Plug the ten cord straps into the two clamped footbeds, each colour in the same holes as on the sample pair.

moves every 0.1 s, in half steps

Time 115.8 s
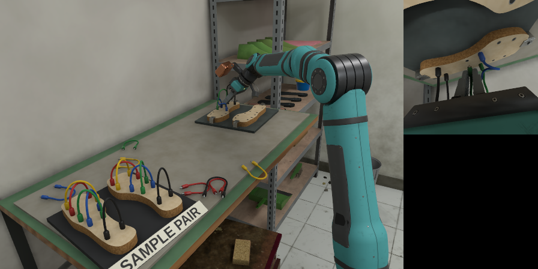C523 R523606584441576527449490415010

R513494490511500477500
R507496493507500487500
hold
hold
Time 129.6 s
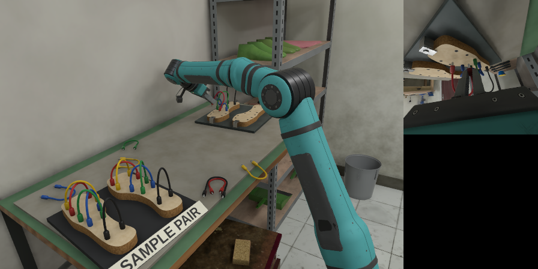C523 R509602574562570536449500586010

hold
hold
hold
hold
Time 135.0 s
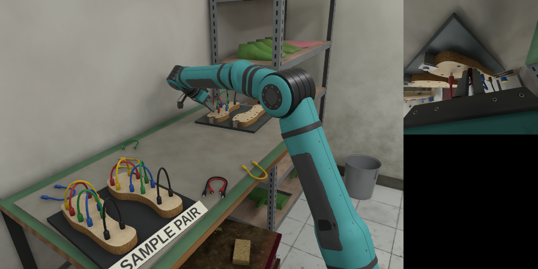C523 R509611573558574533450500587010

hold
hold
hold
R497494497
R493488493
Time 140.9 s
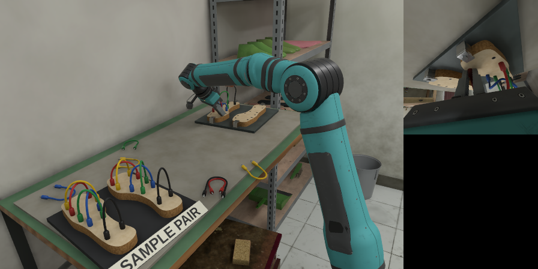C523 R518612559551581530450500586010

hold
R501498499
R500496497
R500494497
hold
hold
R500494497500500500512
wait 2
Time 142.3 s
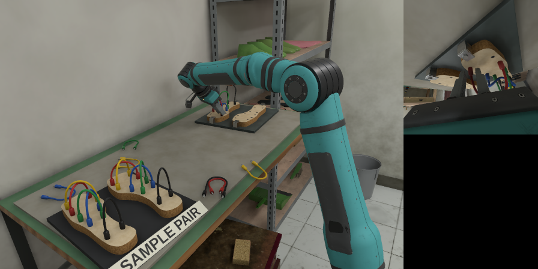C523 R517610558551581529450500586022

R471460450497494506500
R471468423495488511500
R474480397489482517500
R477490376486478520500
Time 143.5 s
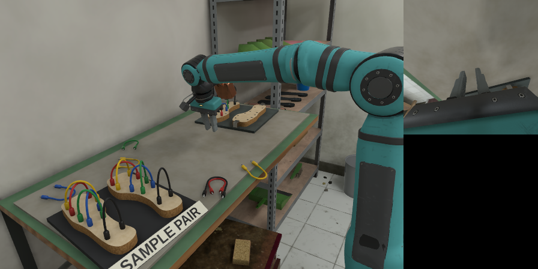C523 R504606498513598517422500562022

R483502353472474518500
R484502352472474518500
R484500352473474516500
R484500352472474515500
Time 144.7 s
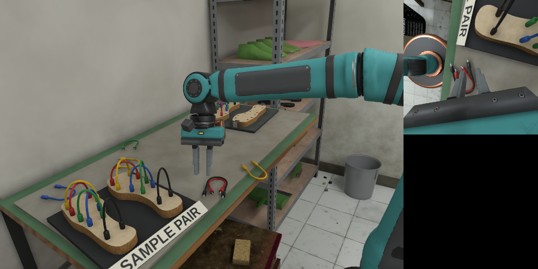C523 R495608424493596471402500522022

R498514456490492502500
R500510480494496500500
hold
hold
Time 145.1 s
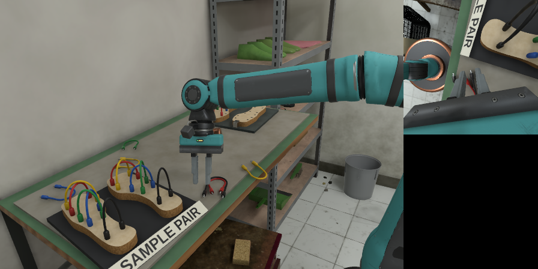C523 R495610418494594467402500518022

hold
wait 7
R503500500
hold
hold
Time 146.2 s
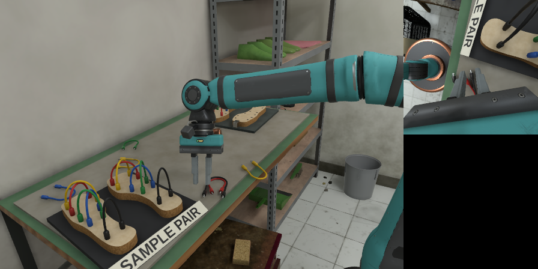C523 R495610418494594466402500518022

hold
R503508500
R501520499
R501534499
R503542497500498500500
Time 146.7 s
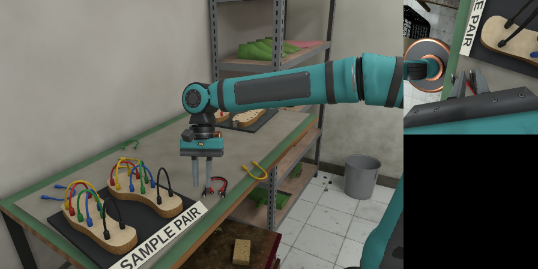C523 R495613418494594466402500518022

R503542497
R501532499
R501520499
R500510500500502500500
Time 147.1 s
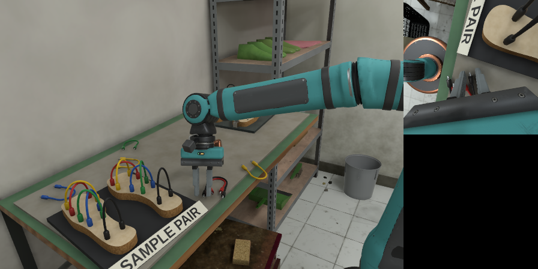C523 R495620418494594466402500517022

R497502503500512500500
R490498507500522500500
R486498512501530501500
R485498516501532501500
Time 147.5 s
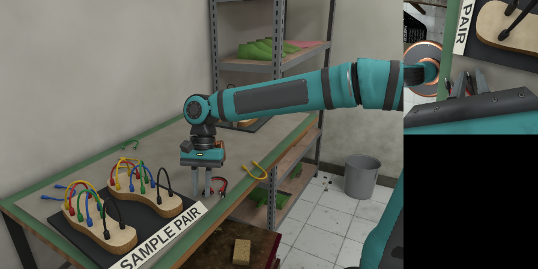C523 R493620419491594467404500528022

R493500519500524500500
R502500521
R506498517
R505498513
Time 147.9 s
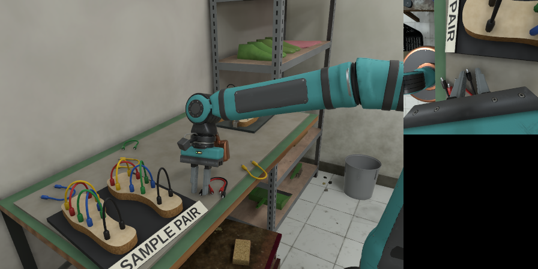C523 R493620423487594468407500538022

R504498507
hold
hold
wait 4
R503500503
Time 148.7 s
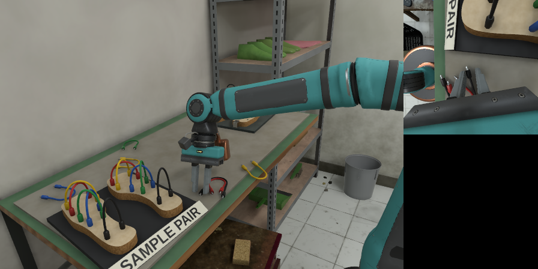C523 R493620424487594468407500538022

R504502507
R504502507
hold
hold
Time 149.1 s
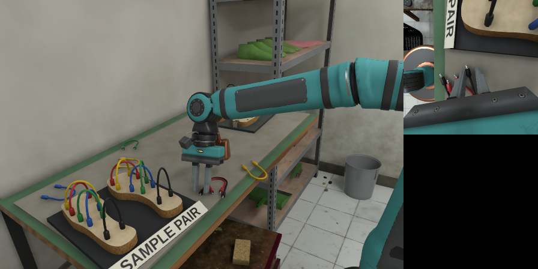C523 R493620425487594468407500538022

hold
hold
hold
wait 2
R503502500500500500478
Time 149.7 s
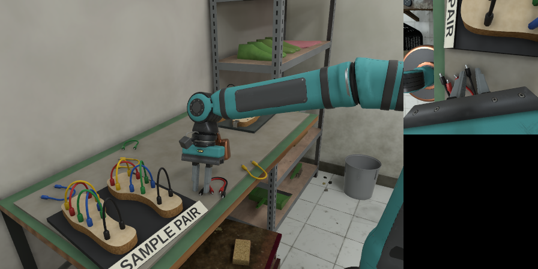C523 R493620425487594468407500538022

hold
hold
hold
R501498499
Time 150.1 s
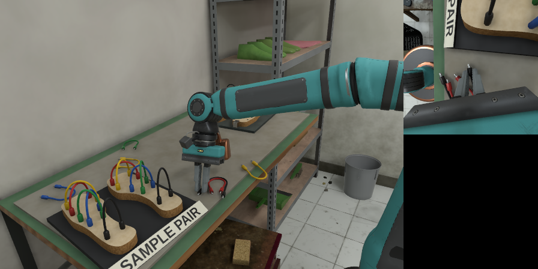C523 R493620425487594468407500538010

R500490500
R501476501
R500460503
R500450503
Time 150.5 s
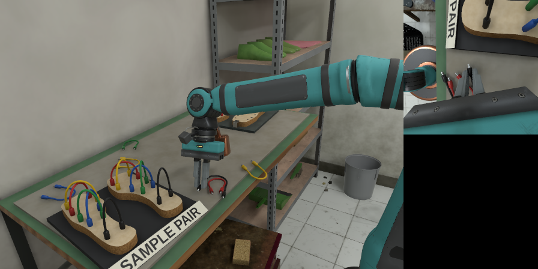C523 R493616425487594468407500538010

R499442504
R499438507
R500436508
R503438517
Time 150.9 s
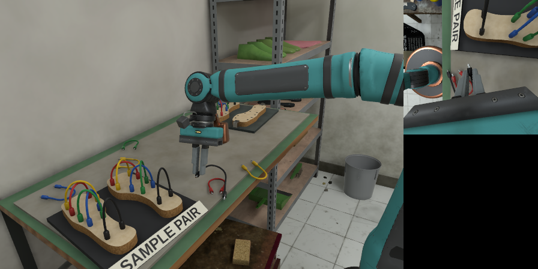C523 R493606427487594468407500538010

R506438531
R514444555504500498500
R522454582508500497500
R535468605514500494500
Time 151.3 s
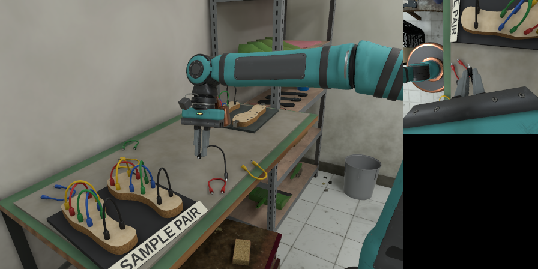C523 R495597437488595471407500538010

R544482622520500491500
R552492630527500489500
R557500635531500488500
R558504636532500487500
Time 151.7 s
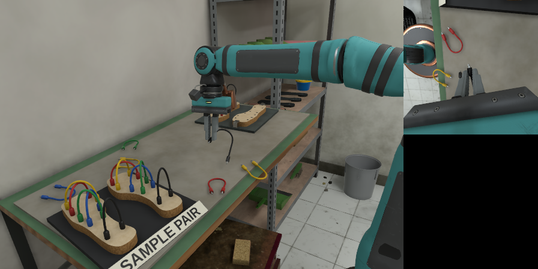C523 R504596460494599485407500538010

R560504637534500488500
R560504637534500488500
R560504637535500486500
R558504636534500485500
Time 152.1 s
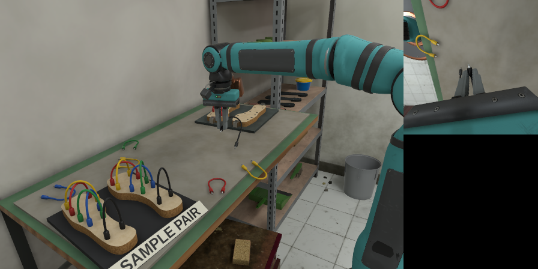C523 R515597484501600504407500538010

R558502636534502485500
R558502636535500486500
R558502636535500486500
R558500636535500486500
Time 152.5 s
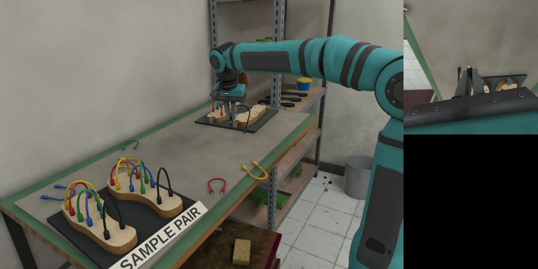C523 R525597508510597523408500538010

R558500636534500488500
R558500636534500488500
R558498636535500486500
R558500636535500486500
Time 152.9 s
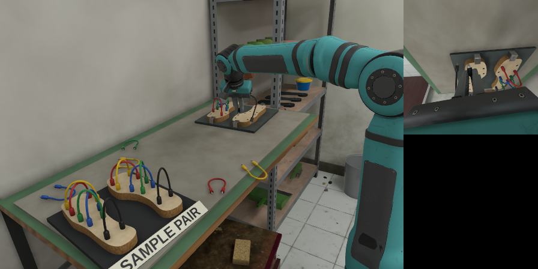C523 R535598532517590541408500539010

R557498635534500485500
R557498635534500485500
R557498635534500485500
R557498632531500488500
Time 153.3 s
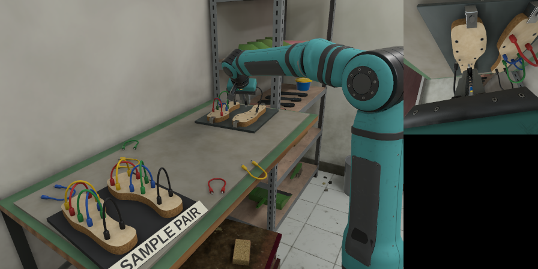C523 R545598556524579556408501539010

R557498629528500491500
R558504619524500492500
R555512605
R543516580510498496500
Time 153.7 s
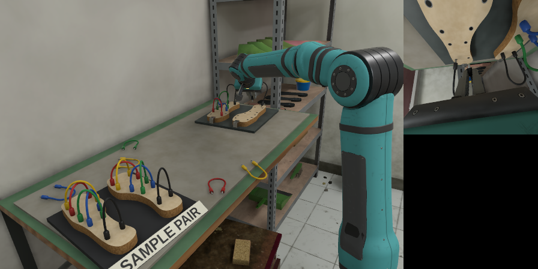C523 R555599576528571565408500539010

R529520553
R516518527
R506512511
hold
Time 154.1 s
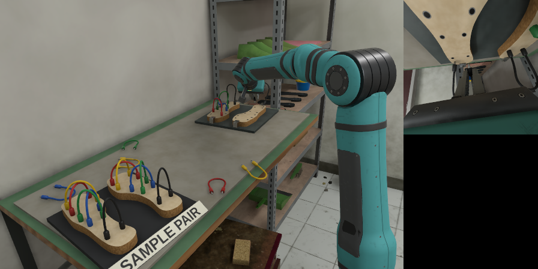C523 R558603582528570566408500538010

R501500499
hold
hold
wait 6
R498496496
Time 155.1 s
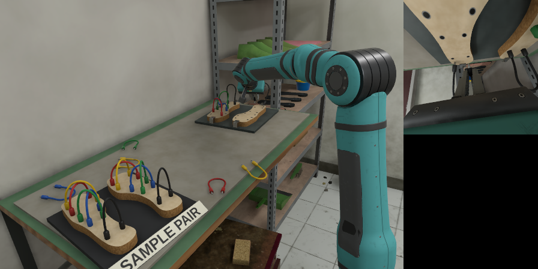C523 R558603582528570566408500538010

hold
hold
hold
R500510500500500500508
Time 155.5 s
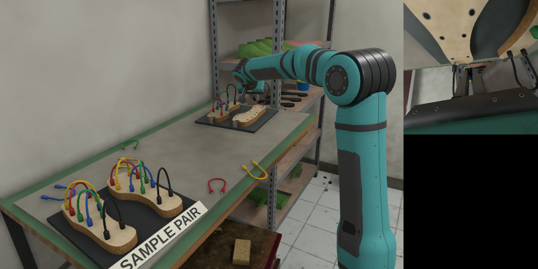C523 R558603582528570566408500538010

R499524501
R502528504
R503520506
R504510504
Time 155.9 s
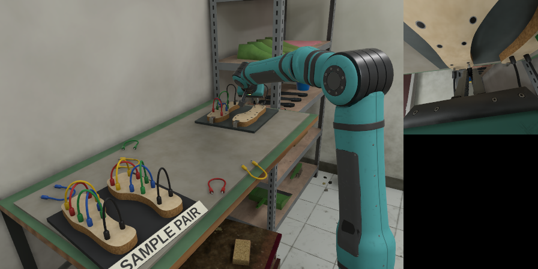C523 R558608583528570566408500538011

R503506503
R501506501
hold
R498502493
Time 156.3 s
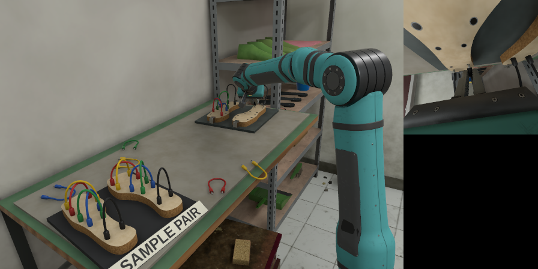C523 R559609583528570566408500538011

R497500489
R495500485
R495500485
R495500485499500501508
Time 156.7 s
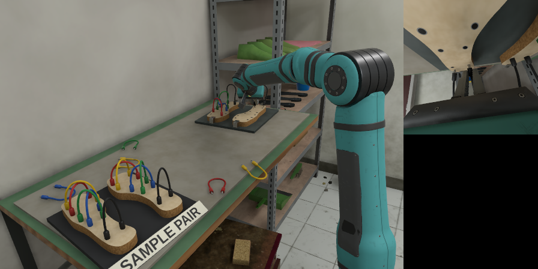C523 R558609582528569567408500538011

R495500487
R497502492
hold
R501504499
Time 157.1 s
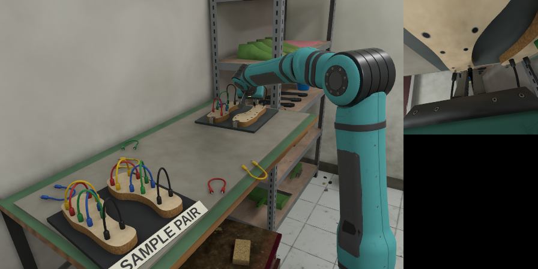C523 R558609581528569567408500538011

R501504501
hold
hold
hold
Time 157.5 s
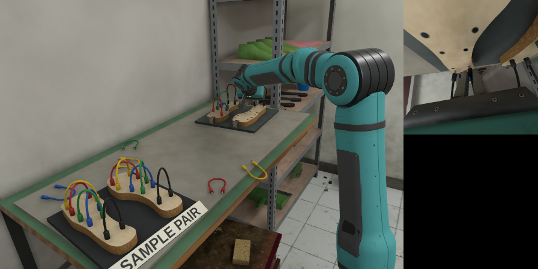C523 R558609581528569567408500538011

R501500499499500501490
R503502500
R503508500
R501516501499500501500
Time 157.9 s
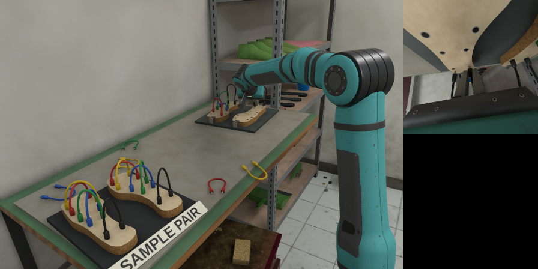C523 R558609581527570566408500538010

R503522503496500502500
R503528506494500503500
R503528506493500502500
R503524506
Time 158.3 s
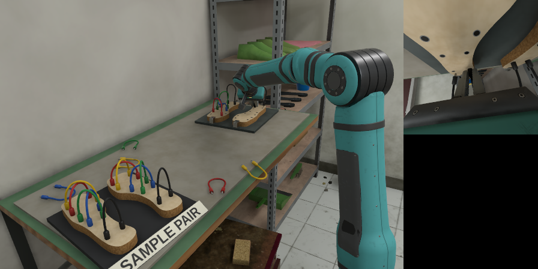C523 R558611581527571565408500538010

hold
hold
R503516503499500501500
R501506501501500499500
R500506500
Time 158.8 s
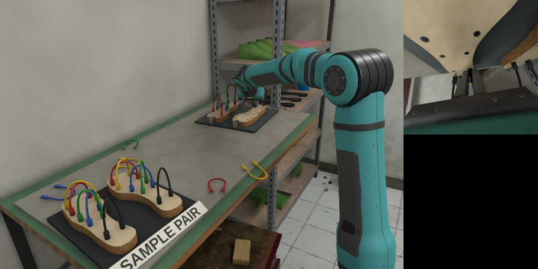C523 R558611581528570566408500539010

R500504500500500500500
hold
hold
R501500499
R500494497500500500500
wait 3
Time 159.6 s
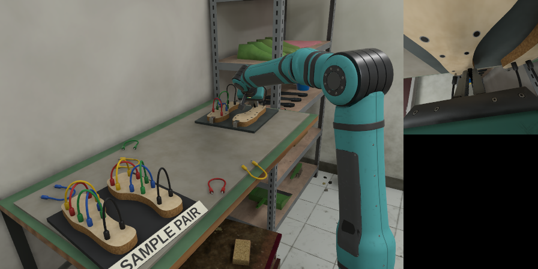C523 R558611581528570565408501539010

R501502499
R500508500499500501500
R501516501494500503500
R502524504492500503500
R503528506492500503500
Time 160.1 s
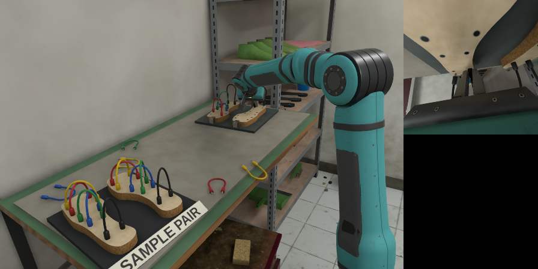C523 R558611581527571565408500539010

R503532506
hold
R503528506
R501514501497500500500
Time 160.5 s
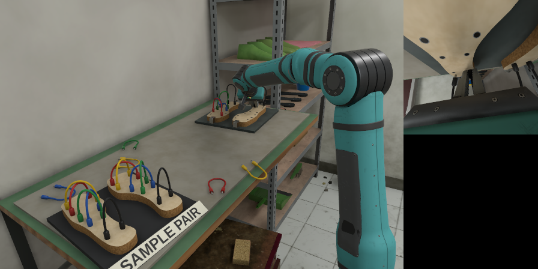C523 R558612581527572564408500539010

R500504500501500499500
R500502500
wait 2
R500498497
R500494497
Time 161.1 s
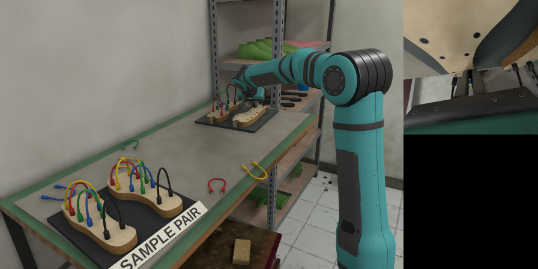C523 R558612581528571564408500539010

hold
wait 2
R500494497503500500510
R500494497503500500506
hold
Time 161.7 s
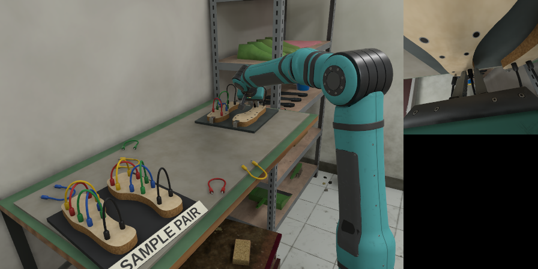C523 R558611581528571565408500539016

R501496496500500500500
R501494499
R501488499
R501482501
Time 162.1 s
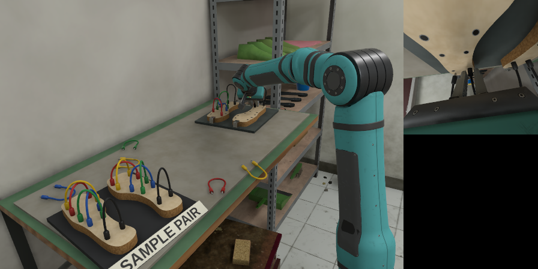C523 R558610582528571565408500539016

R501476501
R503476503
R501482501
hold
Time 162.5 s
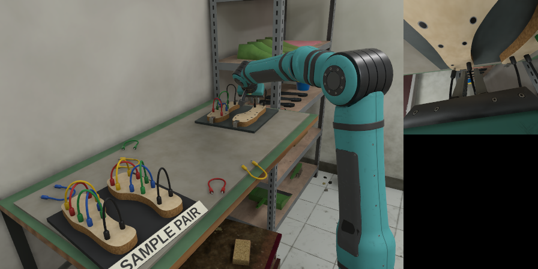C523 R558607582528571565408500539016

R501494499
hold
hold
R500496497
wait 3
R500496497500500500484
hold
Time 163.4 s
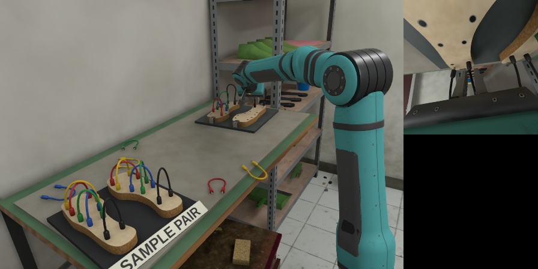C523 R558607582528571565408500539015

hold
hold
R501502499
R503508500499500501500
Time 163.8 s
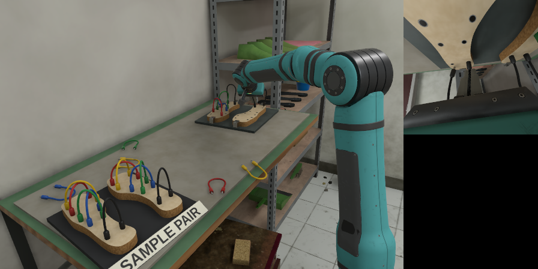C523 R558607582528571565408500539004

R503516503
R503526506494500503500
R503532506
R504534507493500502500
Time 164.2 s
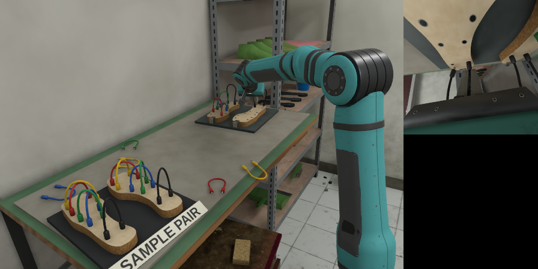C523 R558607582527572564408500539004

R504536507
R504536507493500502500
R503530506496500502500
R503518503499500499500
R501514501
R501512501
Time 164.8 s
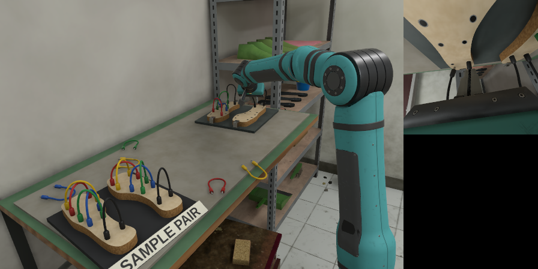C523 R558607582528571565408501539004

R501512501499500501500
hold
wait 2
R501506499500500500500
R500502497
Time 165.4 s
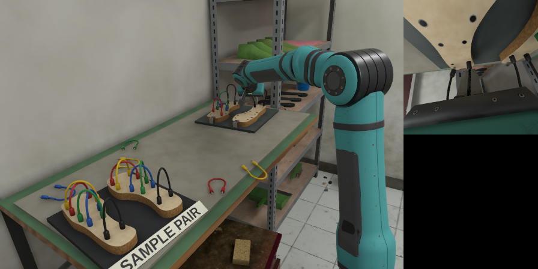C523 R558607582528571565408500539004

R500500497
hold
hold
R501502499500500500518
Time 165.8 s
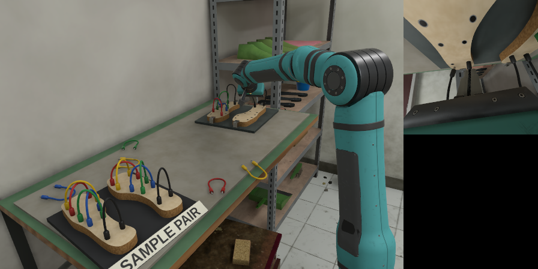C523 R558607582528571565408500539004

hold
hold
R500496497
R498490493
